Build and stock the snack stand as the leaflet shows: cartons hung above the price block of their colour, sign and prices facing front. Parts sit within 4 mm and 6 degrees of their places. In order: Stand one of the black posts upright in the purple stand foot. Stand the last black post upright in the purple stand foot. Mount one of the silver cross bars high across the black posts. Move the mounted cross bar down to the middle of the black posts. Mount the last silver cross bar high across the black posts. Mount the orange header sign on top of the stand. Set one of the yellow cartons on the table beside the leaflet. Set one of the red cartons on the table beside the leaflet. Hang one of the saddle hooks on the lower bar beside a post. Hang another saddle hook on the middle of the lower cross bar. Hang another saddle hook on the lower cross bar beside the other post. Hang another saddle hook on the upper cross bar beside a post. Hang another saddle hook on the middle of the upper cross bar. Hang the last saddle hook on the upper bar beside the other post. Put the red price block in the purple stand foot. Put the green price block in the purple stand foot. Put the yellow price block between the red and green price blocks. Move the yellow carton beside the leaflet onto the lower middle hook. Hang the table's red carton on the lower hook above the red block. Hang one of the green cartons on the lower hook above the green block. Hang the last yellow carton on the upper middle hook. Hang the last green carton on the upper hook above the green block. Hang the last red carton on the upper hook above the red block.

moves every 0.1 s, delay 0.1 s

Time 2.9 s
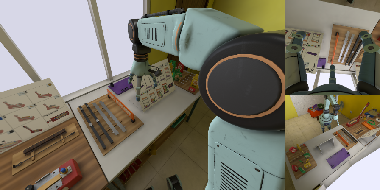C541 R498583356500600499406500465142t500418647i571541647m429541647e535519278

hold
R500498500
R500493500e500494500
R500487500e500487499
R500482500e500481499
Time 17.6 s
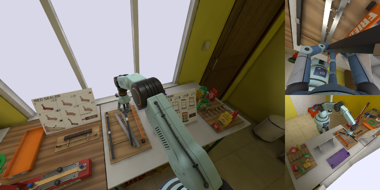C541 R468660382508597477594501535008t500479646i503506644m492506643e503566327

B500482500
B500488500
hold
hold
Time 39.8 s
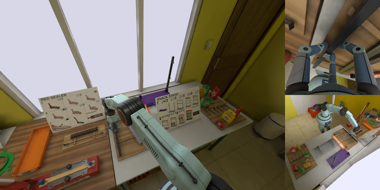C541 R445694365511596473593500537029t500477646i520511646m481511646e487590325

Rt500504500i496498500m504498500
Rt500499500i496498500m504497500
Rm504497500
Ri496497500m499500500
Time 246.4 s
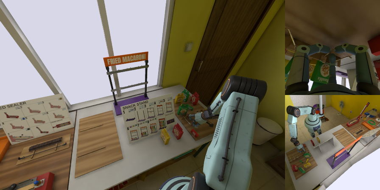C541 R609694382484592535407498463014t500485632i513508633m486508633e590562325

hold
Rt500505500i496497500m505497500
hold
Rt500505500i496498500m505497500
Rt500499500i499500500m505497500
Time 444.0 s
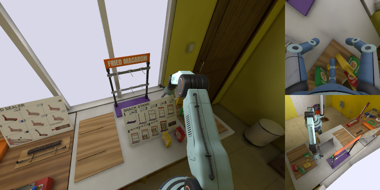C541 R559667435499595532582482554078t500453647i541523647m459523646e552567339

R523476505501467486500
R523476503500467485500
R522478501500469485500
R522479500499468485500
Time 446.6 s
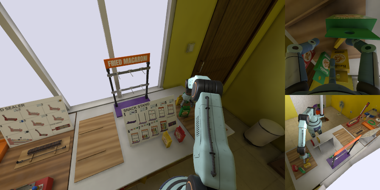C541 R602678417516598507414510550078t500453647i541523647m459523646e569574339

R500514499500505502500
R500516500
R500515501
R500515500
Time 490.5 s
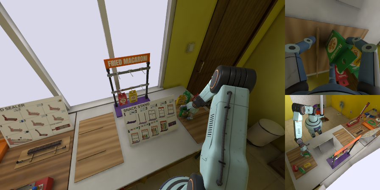C541 R595678395490594532498468595087t500442647i543523646m457523647e575552326

R500492500
R500482500
R500473501
R500463505502500499500
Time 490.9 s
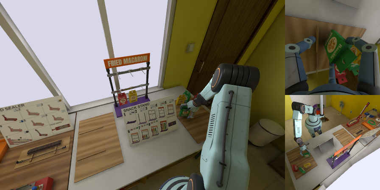C541 R595673395490594532498468595087t500442647i543523646m457522647e575550324

R498457509504500499500
R493449514505499499500
R487445517505499499500
R480443517505499500500
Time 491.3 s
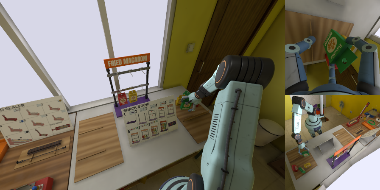C541 R593653400492592538497462592087t500442647i543523646m457522647e570540317

R474445515505499501500
R469447512504498501500
R464450511503497501500
R458455509502496502500
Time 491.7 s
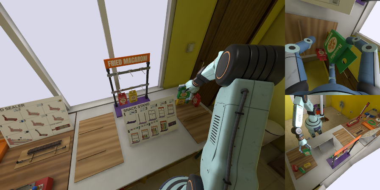C541 R581630406490590543495456590087t500442647i543523646m457522647e562531309

R453461507501495502500
R447470505499495502500
R443479504498494502500
R441492505497492502500
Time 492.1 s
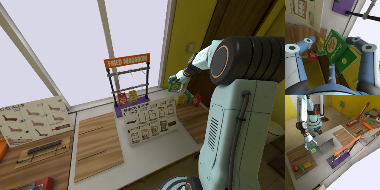C541 R560614409485589543490456589087t500442647i543523646m457522647e554526304

R439504506496491502500
R441516507496491501500
R445524509496491500500
R449533510497492499500
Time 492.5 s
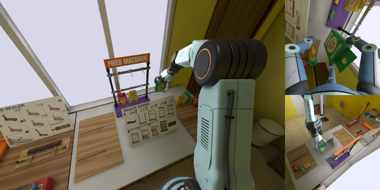C541 R534618411479591535479461590087t500442647i543523646m457522647e546528307

R453540512498492499500
R460544513499493498500
R466549514499494497500
R477548511499496498500
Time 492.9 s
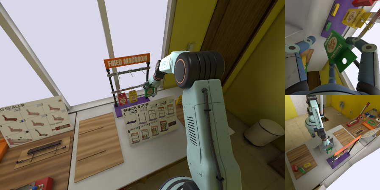C541 R515635416479593529468465588087t500442647i543523646m457522647e538537318

R487545507498498499500
R495537504
R498529504
R499519503
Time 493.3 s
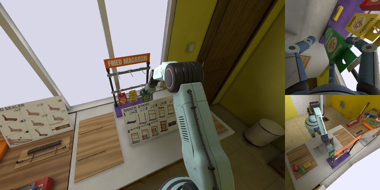C541 R510653419480594526465468588087t500442647i543523646m457522647e534549328

R499511502
R500504501
hold
hold
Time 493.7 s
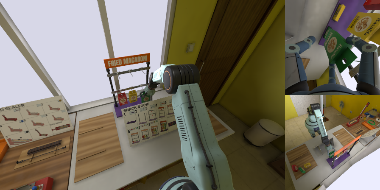C541 R509657420480594527465468588087t500442647i543523646m457522647e533552330

R500500500
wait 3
R498500504
R495500508501500500500
R494501509
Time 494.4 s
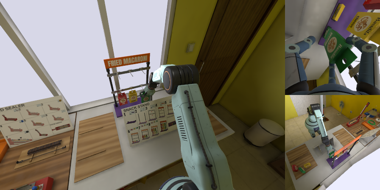C541 R509658421480594527465467588087t500442647i543523646m457522647e533553331

R495501509501499500500
R497500508
R497500507
R497500507
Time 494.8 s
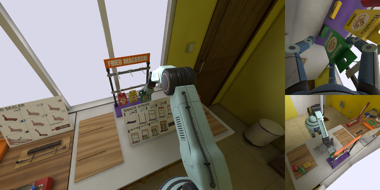C541 R507658425480594528464467587087t500442647i543523646m457522647e532556332

R497502508
R497503509
R496502510
R496502511
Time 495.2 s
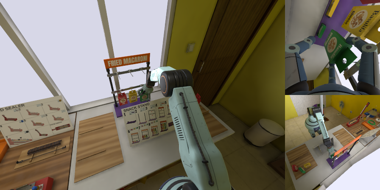C541 R506659429479594528464467587087t500442647i543523646m457522647e531560334

R495501513
R495501514
R495501513
R497502508
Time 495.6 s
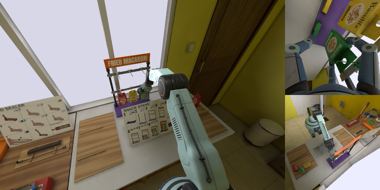C541 R503659434480594527464467587087t500442647i543523646m457522647e530566337

R498502504
R499502501
hold
hold
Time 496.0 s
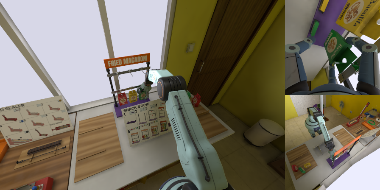C541 R503660436479594528464467587087t500442647i543523646m457522647e530569339

hold
R501499500i495499500m505499500
Ri500500501m500500501
R501500500t500498500i502501500m498501500
R501500499t500496500i503502500m497502500
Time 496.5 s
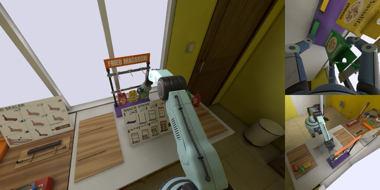C541 R503660436479594528464466587089t500442647i545523647m456522647e530569339

Rt500499500
hold
R500498500t500502500i504503500m496504500
R500495500t500502500i503504500
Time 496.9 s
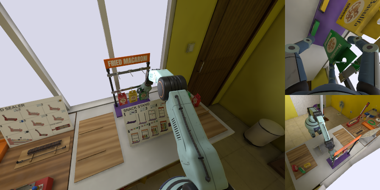C541 R503660436479594528464466587093t500441647i547524647m453524647e530569339

R501489498
R502485495m499502499
R506483486t500501500
R512481476500499499500
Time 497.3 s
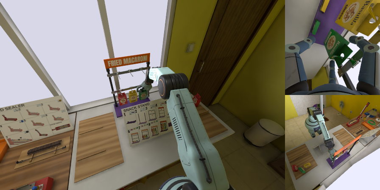C541 R504655434479594528464466587098t500442647i549528647m451528647e530565337

R520474471501496496500
R527469476504492494500
R535468495509492496500
R542472515512496499500
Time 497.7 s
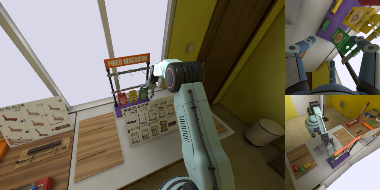C541 R513643424482593531456464582098t500443647i549528647m450528646e534549328

R550481525511501501500
R554491526508505502500
R557499522506507503500
R561503517505508503500
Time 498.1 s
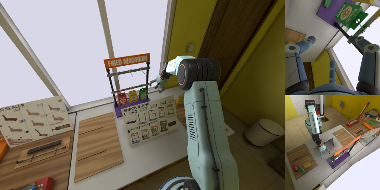C541 R535636434482587545459452577098t500443647i549528647m450528646e544545326

R561507511504508502500
R562511507502508501500
R560514504501507501500
R560518500501507501500
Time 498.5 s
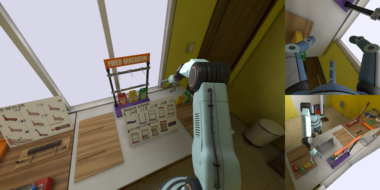C541 R562640439484585551470447579098t500443647i549528647m450528646e555550329

R558521496500507500500
R555524492498506500500
R550532488497505500500
R543537486496504500500
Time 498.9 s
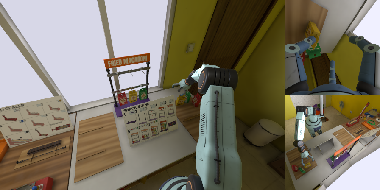C541 R587650437488585551478448582098t500443647i549528647m450528646e567556331

R528540488496503500500
R513539492497501500500
R504529496
R501515499
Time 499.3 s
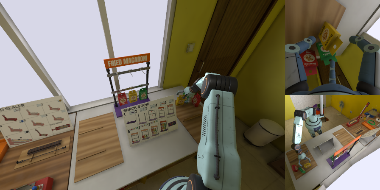C541 R597666432489588546480452586098t500443647i549528647m450528646e575565334

R500506500500501500500
hold
R499500500
hold
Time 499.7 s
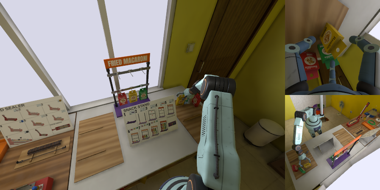C541 R597669432489588547481452586098t500443647i549528647m450528646e575567335

hold
hold
R500502500
R500505500
R500511500
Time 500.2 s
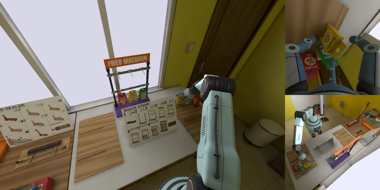C541 R597670432489588547481452586098t500443647i549528647m450528646e575567335

R500515500
R500518500500501500500
R500517500
R500513499
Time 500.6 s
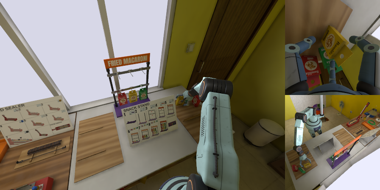C541 R597676432490588547482452586098t500443647i549528647m450528646e576571336

R500508499
hold
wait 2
Ri490495500m510495500
hold
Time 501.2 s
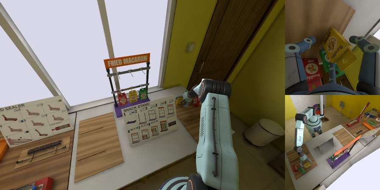C541 R597679431490588547482452586098t500443647i549528647m450528646e576573337

Ri490495500m509495500
Ri490495499m509495500
Rm510495499
Rm510497499
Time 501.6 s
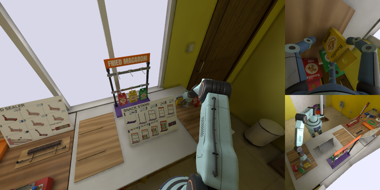C541 R597679432490588547482452586088t500443647i543524647m456524647e576573337

Ri491498499m509498499
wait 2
R500497500
R500492500
R500481501
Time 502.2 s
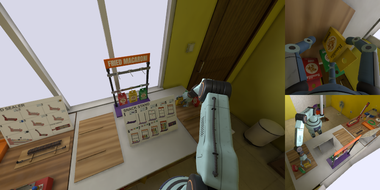C541 R597678431490588547482452586087t500443647i543523647m457523646e576573337

R499471501501500500500
R495461504502500500500
R489454507503499499500
R477451509503497498500
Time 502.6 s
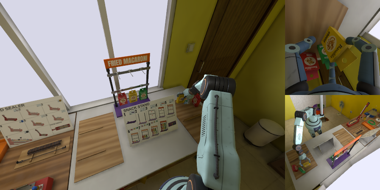C541 R596667432490587548482451585087t500443647i543522647m457523646e574566334

R465451508502496499500
R455454504501496500500
R449459499500497501500
R446463493498498501500
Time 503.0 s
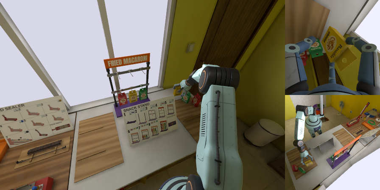C541 R582646435489586551477448582087t500443647i543522647m457523646e566553330

R445468487497498502500
R443472482496499502500
R444477477495500502500
R444480473494500501500
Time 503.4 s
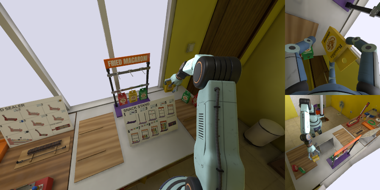C541 R558632430486587547476451584087t500443647i543522647m457523646e554541322

R444482469495500501500
R445485467495500500500
R446487465496500500500
R447489465497499500500
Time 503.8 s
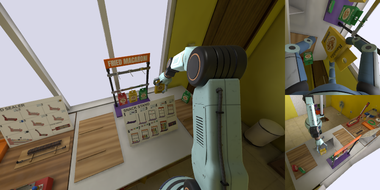C541 R534624417486590541477456587087t500443647i543522647m457523646e543531312

R447489465498498499500
R444489468500496499500
R443488474502494499500
R446488490504494500500
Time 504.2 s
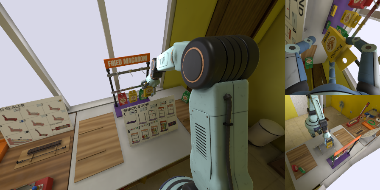C541 R510619402486591540474458587087t500443647i543522647m457523646e535524301

R450488507506494501500
R464492522504496502500
R478497528502498501500
R489499523
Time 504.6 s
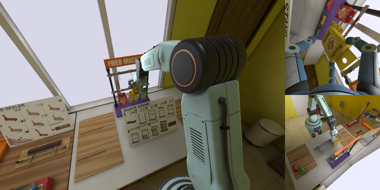C541 R490614403483588544467453582087t500443647i543522647m457523646e529525301

R494499513
R498499505501500501500
hold
hold
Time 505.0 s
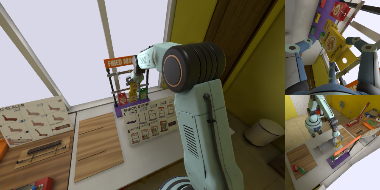C541 R487614410482588545467452581087t500443647i543522647m457523646e527529306

hold
hold
R498500504501500500500
R497499508
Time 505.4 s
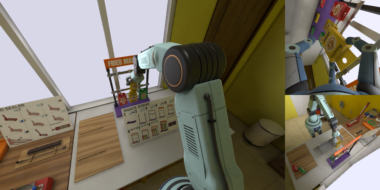C541 R487614410482587545467451581087t500443647i543522647m457523646e527529306

R497499510501499500500
R497499509502499500500
R497500508
R497500507
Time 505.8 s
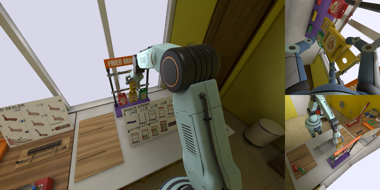C541 R485614414482587547466450580087t500443647i543522647m457523646e526531308

R497501507
R497502508
R496503509
R496503509
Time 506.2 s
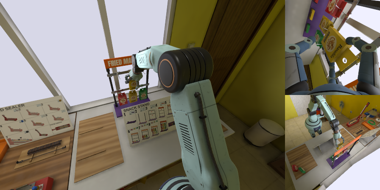C541 R484615418482586547466450580087t500443647i543522647m457523646e525533310

R495502511
R494501513
R494501513
R495501512
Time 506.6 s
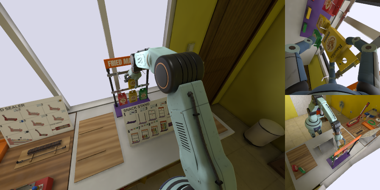C541 R482616423482587547466450580087t500443647i543522647m457523646e523537315

R497502508
R499503504
hold
hold
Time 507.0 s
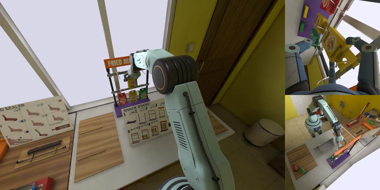C541 R480616426482586547466450580087t500443647i543522647m457523646e522541317

R500500500
hold
Ri493499499m507499499
Ri498500500m502500500
R500500499t500499500i501501500m499501500
Rt500496500i503502500m497502500
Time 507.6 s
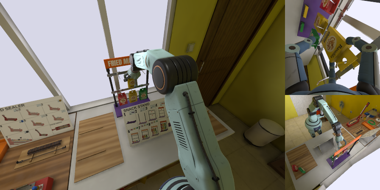C541 R480616426482586547466450580087t500443647i544523647m456523646e522541318

R500500499t500497500i503502500m497502500
Rt500501500
Rt500502500i504503500m496503500
R500497500t500502500i503504500m497503500
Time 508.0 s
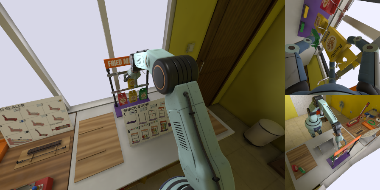C541 R480616425482586547466450580093t500441647i547524647m453525646e522540317

R500494499m498503500
R501488498t500501500
R503483494
R508482482499500500500
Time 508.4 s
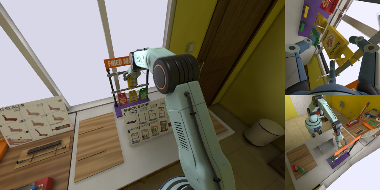C541 R481613425482586547466450580097t500442647i549528647m451528646e522539316

R515484470498500498500
R527493464496501495500
R537506466493504492500
R546521481490509492500
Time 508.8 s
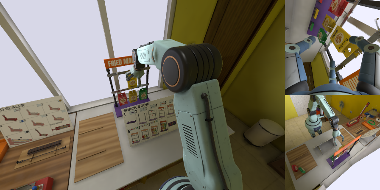C541 R490608412486589544465454582097t500443647i549528647m451528646e526530307

R550532499490515494500
R551538513492519496500
R551539520494521497500
R551537523496522499500
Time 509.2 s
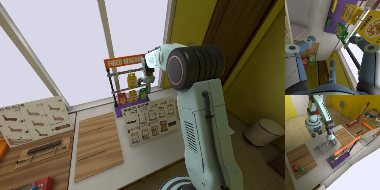C541 R511622412502594533483467593097t500443647i549528647m451528646e530532310

R552535525498522500500
R553533526499522500500
R554531527501522501500
R555528527503522501500
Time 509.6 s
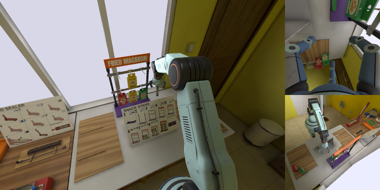C541 R534637423511595527514471595097t500443647i549528647m451528646e535543324

R556526525504521501500
R556524525505520500500
R558522524506519500500
R559519523507518500500
